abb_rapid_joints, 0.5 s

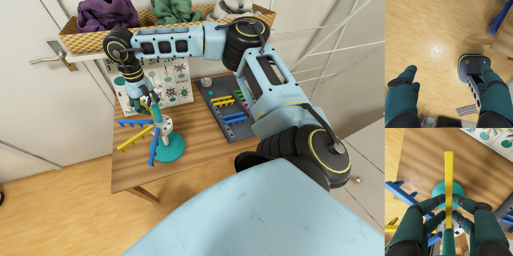R joints 106 33 -101 90 -76 90 -40, 497 -127 211, -2 -2 -100, 10 -100 1, 5, tips 18 -10 129, 19 11 130, -19 11 130, -19 -11 130. L joints 22 103 -11 123 -74 94 -60, 353 379 236, 0 0 -100, 0 -100 0, 112, tips 19 66 131, 19 -66 131, -19 -66 131, -19 66 131. Torso joints 631. Base. Head -38 54. Camera 110 -43 572, 46 -36 -81, -62 -79 0
T_ROB_R: MoveAbsJ [106.4,32.7,-100.7,90.1,-75.7,89.8,-39.7], vmax, fine, tool0;
T_ROB_R: g_MoveTo 5.2;
T_ROB_R: Set_thumb [18.3,-10.4,129.4];
T_ROB_R: Set_index [18.6,11.0,129.8];
T_ROB_R: Set_middle [-18.6,10.6,130.4];
T_ROB_R: Set_ring [-18.6,-10.7,130.1];
T_ROB_L: MoveAbsJ [22.3,102.5,-10.7,122.9,-73.7,93.6,-60.1], vmax, fine, tool0;
T_ROB_L: g_MoveTo 111.7;
T_ROB_L: Set_thumb [18.6,66.1,131.0];
T_ROB_L: Set_index [18.6,-66.1,131.0];
T_ROB_L: Set_middle [-18.6,-66.1,131.0];
T_ROB_L: Set_ring [-18.6,66.1,131.0];
Set_torso [631.5];
Set_base [0.0,0.0,0.0];
Set_head [-38.0,54.0];

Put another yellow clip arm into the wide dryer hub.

T_ROB_R: MoveAbsJ [106.5,33.3,-100.8,91.6,-76.0,89.5,-39.0], vmax, fine, tool0;
T_ROB_R: g_MoveTo 0.0;
T_ROB_R: Set_thumb [18.3,10.6,118.4];
T_ROB_R: Set_index [17.6,-21.9,105.9];
T_ROB_R: Set_middle [-19.6,-23.4,107.4];
T_ROB_R: Set_ring [-19.6,24.2,105.1];
T_ROB_L: MoveAbsJ [22.7,102.7,-11.1,122.9,-73.5,93.5,-60.2], vmax, fine, tool0;
Set_base [0.1,-0.1,0.0];
